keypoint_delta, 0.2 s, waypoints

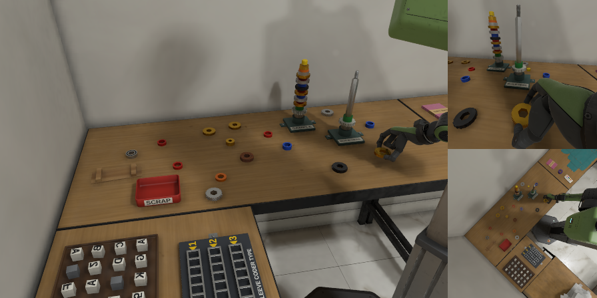R 501 664 940, -52 85 -1, -1 0 100, 28, tips 16 17 112, 16 76 112, 6 44 65, -10 41 58. Base. Camera 704, -1 56 83, 100 2 0

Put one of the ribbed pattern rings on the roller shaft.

R500496500499501515499500486t500508498i501493498m500501498r500501498
